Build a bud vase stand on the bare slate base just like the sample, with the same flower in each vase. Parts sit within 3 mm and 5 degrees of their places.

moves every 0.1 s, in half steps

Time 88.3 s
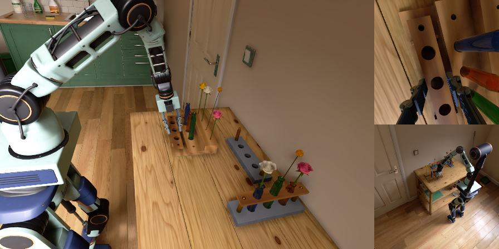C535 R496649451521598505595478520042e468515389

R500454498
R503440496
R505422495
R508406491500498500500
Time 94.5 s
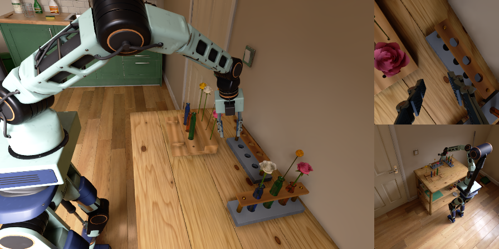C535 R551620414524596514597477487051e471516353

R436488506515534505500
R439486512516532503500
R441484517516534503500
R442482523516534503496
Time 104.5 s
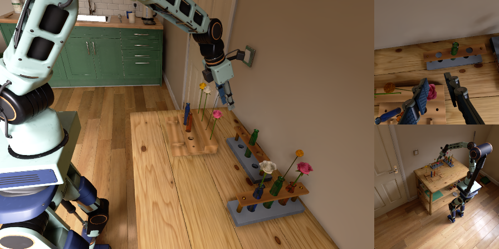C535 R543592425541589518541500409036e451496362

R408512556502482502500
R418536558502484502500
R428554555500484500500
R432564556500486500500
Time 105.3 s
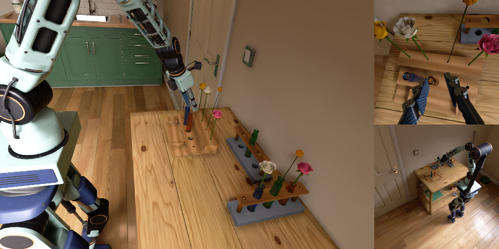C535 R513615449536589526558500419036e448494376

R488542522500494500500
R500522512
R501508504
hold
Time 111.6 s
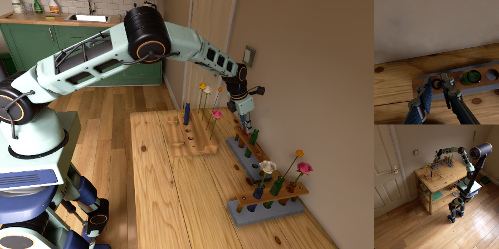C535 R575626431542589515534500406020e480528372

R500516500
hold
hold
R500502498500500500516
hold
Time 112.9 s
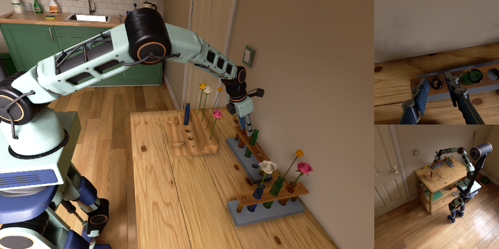C535 R575627431543589515534500406036e481529372

R485468495
R473448492e473454490
R463432488500498502500e464442482
R454418484500494502500
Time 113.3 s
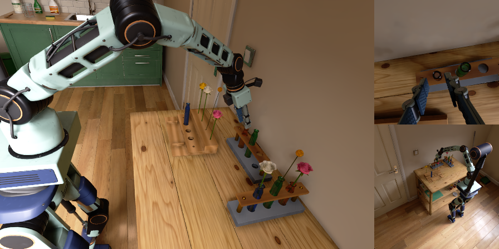C535 R569617430543589516535500406036e475519370

R444412485500492502500
R434418485500490502500
R427426488500488500500
R414438492500484500500
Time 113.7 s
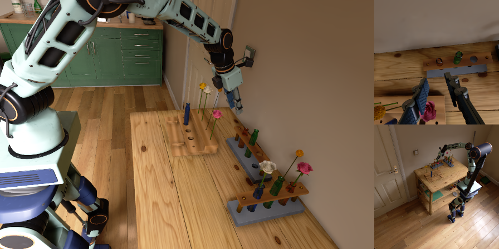C535 R553597426542589520543500410036e462504362

R405458501500482502500
R403484521499482504500
R406506539500482502500
R414522557500484502500
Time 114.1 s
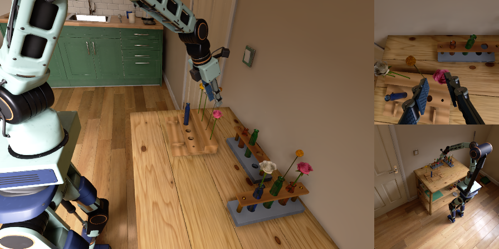C535 R532594431539589525554500416036e448494359

R420532566500486502500
R427542573500488502500
R433546576500490502500
R438548579500490502500
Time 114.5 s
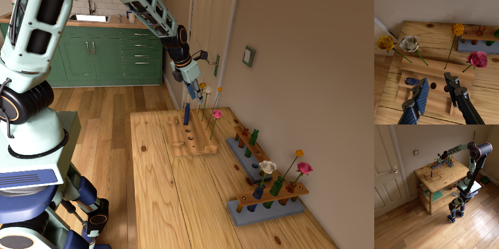C535 R518602445536589527561500420036e447493367

R443548576500492500500
R450548569502492500500
R460546558502492500500
R479540539500492500500
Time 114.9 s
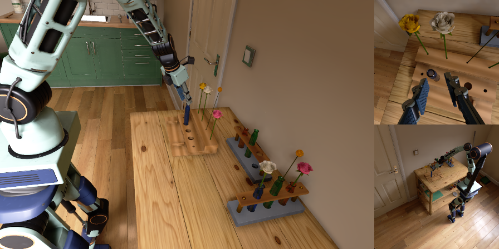C535 R506614462534589530566500425036e450496379

R494530523500494500500
R500514510
hold
R500500500
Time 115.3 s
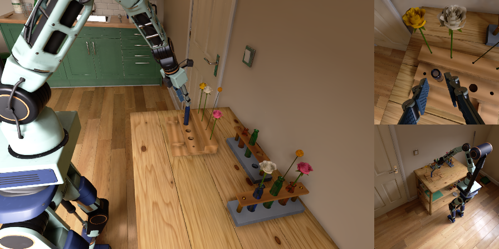C535 R506617464534589531567500426036e452498382

hold
R502502500
R506512503
R511526508
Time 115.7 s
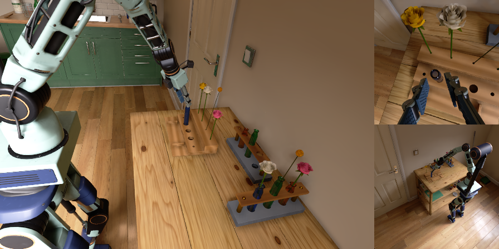C535 R507619464533589531567500426036e453498383

R514538514
R516542515
R514536512e511520530
R511528510
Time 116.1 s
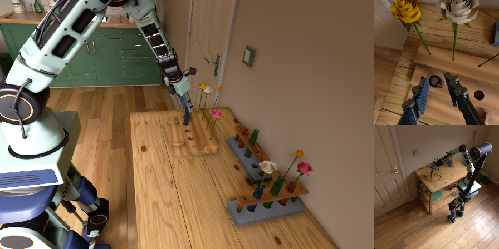C535 R510627467533589531567500426036e457503389

R505518507
R504508503
R502502500
hold
hold
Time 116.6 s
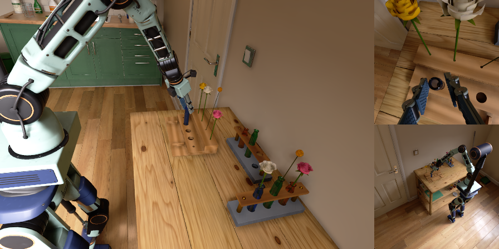C535 R511629468533589531567500426036e458505391

R500500500500500500480
hold
hold
hold
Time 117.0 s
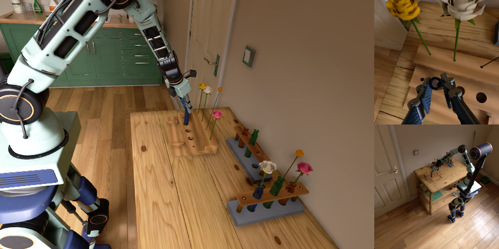C535 R511629468534589531567500426021e458505391

hold
hold
R500486500
R500474498
R502464490500502500500
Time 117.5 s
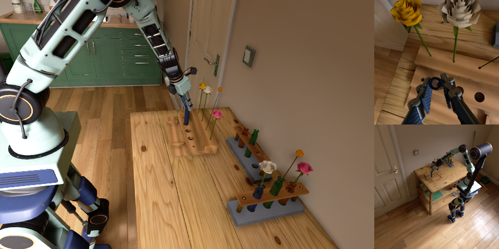C535 R511626468534589531567500426021e457504389

R504464478500506500500
R508464451500508500500
R513468423500510500500
R515476407500508502500
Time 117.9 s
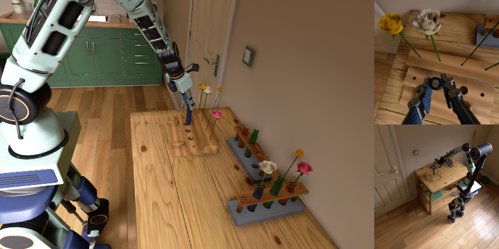C535 R513618455536589529562500422021e452498381

R518482400500508502500
R519488398500510500500
R521490398500510500500
R529488399498512500500
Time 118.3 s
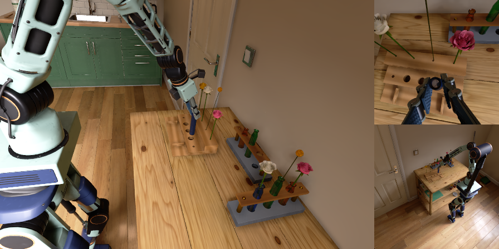C535 R518615432538589526557501418021e447494368

R540486405498514502500
R555484414500516502500
R567482422500518500500
R577482436500516500500
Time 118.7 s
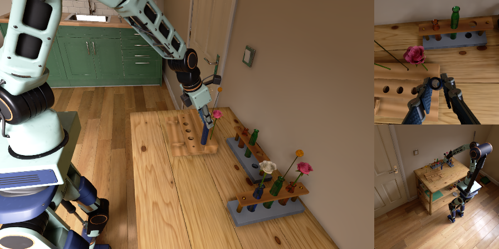C535 R531611414540589521546501411021e447494357

R586480447500516500500
R594478459498516498500
R598476469498514498500
R601478480500512498500
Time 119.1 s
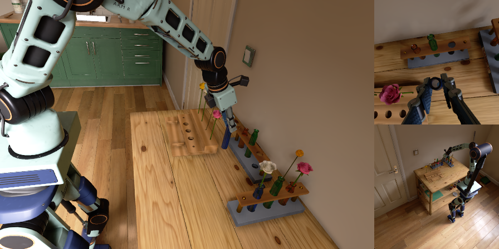C535 R552606406541589517536501407021e456501352

R604480484500510498500
R602482486500508498500
R601482488500508498500
R593490489501510496500
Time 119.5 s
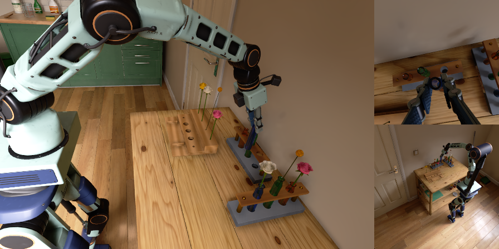C535 R574603403542590514530501405021e469513352

R581500491499510496500
R552510494499508496500
R527518498
R508512499500502498500
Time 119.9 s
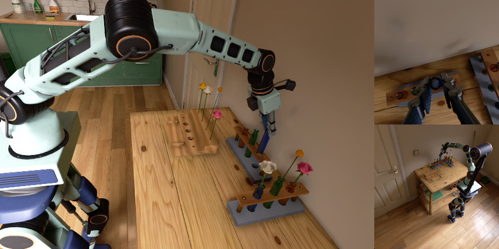C535 R583605402544589512525500403021e476522356

hold
hold
hold
R500504500498500500500
R502510502
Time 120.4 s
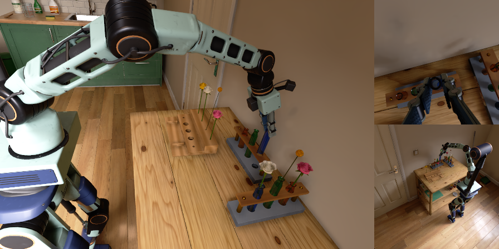C535 R584606402544589511525500403021e476522356

R500512502498500500500
R500514500
R500516500
R500524500
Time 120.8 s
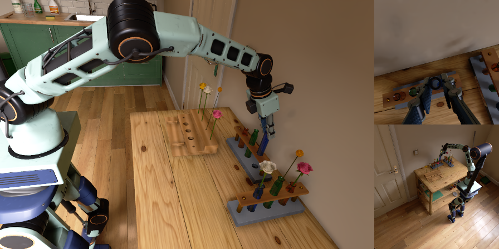C535 R584609402544589511525499403021e477523357

R500536500
R500548500
R500552500
R500548500e511514510
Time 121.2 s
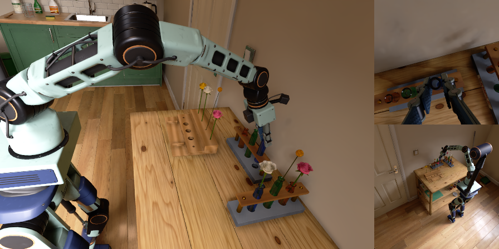C535 R584619402544589511525499403021e479527357

R498536500
R498528502
R500522500
R500518500
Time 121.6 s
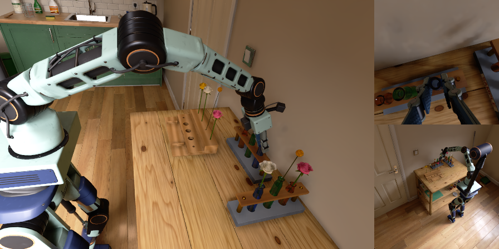C535 R584626402544589511525499403021e480529359

R500516500
R500516502
R500510502
R500504500
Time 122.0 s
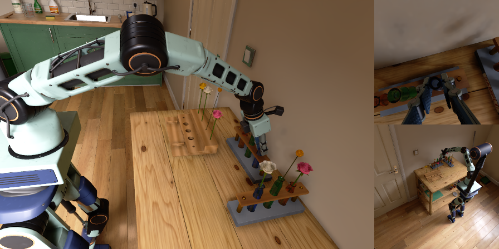C535 R584629402544589510525499403021e481530359

hold
hold
R500502500500500502515
hold
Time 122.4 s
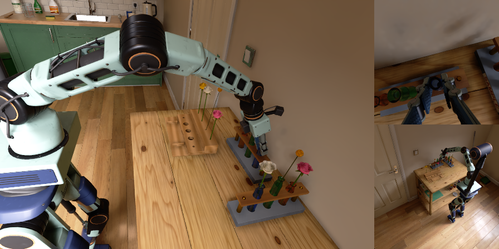C535 R584629402544589511525499403023e481530359

R500502500
hold
R496490499
R490478498
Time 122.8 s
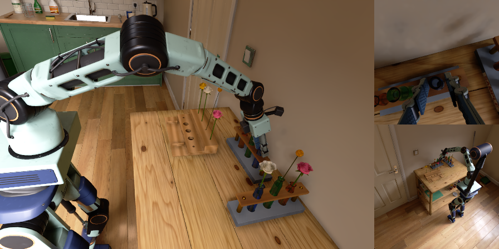C535 R583629402544589510525499403037e481530359

R481462495
R475448492
R466438495500498498500
R453434501503496496500
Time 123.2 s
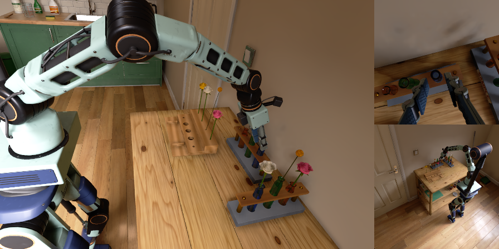C535 R578618401545589511526499403037e475521356

R438432506503492496497
R425438514503490496500
R413444524505490495500
R408456530505490495500
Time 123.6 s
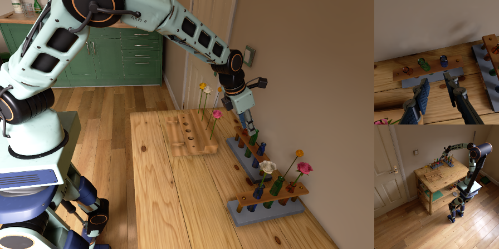C535 R562604404548586516532500405034e460504352

R409466536503488494500
R408470544505486495500
R410476554505486495496
R417484563505484493500
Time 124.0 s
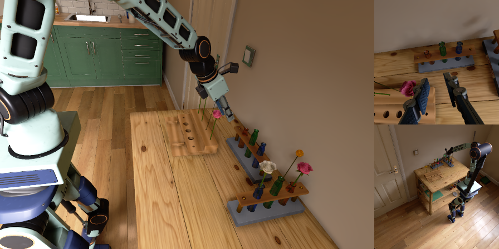C535 R544598411551583523539501408034e444493355

R429494576505484493495
R437502587505484493500
R451508591505486493500
R465514592505488493500
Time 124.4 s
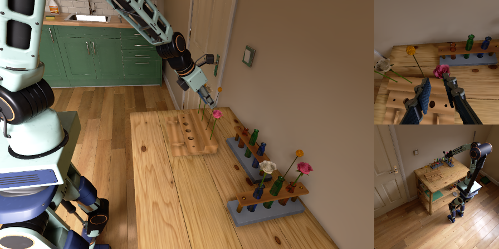C535 R528597430553578532551501414029e436488365

R476518585503490494497e502502565
R485518568503494496500e505504554
R489516555502496498500e502506553
R490514549502496498500e498506548
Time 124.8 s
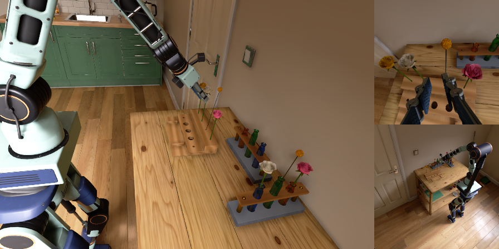C535 R524601446554576537555501417026e436488378

R491518553503494496500e518512529
R498528561503494496500e550524506
R508530560503494494500
R513526547503494496500
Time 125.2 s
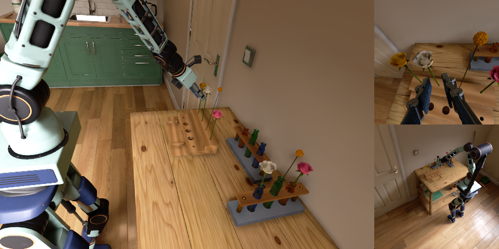C535 R523607459554574540559501419026e444493382

R512516524
R507508509502498498500
hold
hold
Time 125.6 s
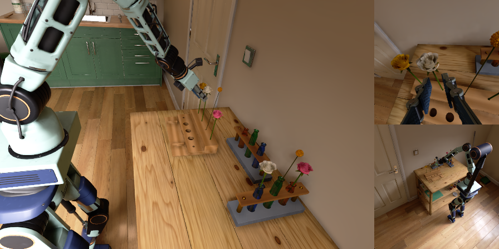C535 R525609462554573542560501420026e450496382

hold
R505508507498500500500
R512518514496500499500
R517528521
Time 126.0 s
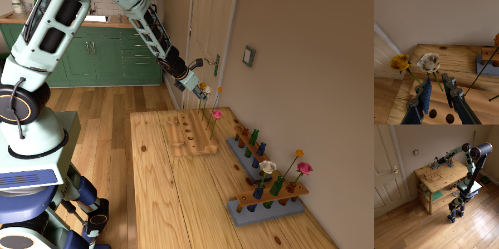C535 R526611463554573541561500420026e451498384

R521528522
R520524515
R515518510
R509510508500500500500
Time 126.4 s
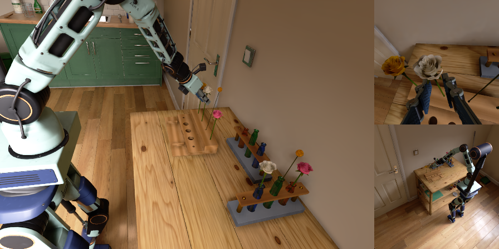C535 R530616467554573541560499420026e457503387

R505506505
hold
hold
hold
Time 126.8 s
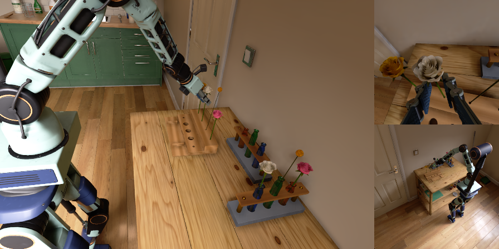C535 R531617468554574541560500420026e457503388

R500500500500500500475
hold
hold
hold
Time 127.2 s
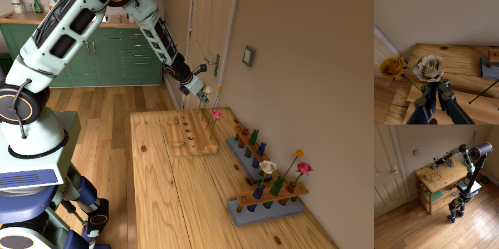C535 R531617468554574541560499420004e457503388

hold
hold
hold
hold
R500482500
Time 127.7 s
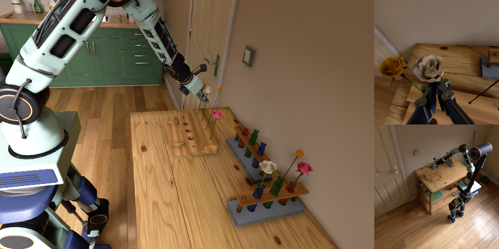C535 R531617468554574541560499420003e457503388

R500464500
R500452500
R502446502e450472518
R506436499500502500500e467476489
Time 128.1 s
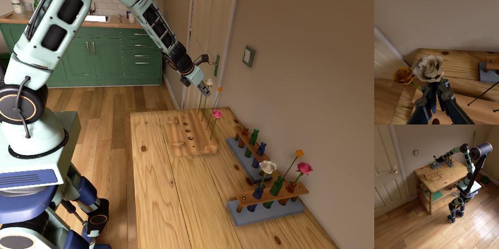C535 R531606468554573541560500420003e448498391

R511428492500504500500
R527422474500506500500
R541422460502506500500
R555432448504506501500
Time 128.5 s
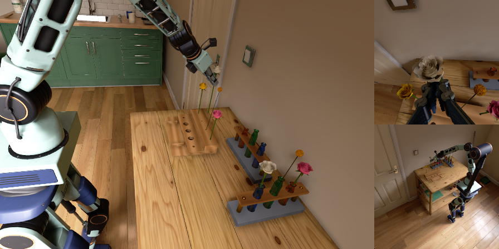C535 R538589462556573539557500418003e447494379

R565444438504506501500
R570454430502508500500
R568460428502508498500
R567466424504510499500
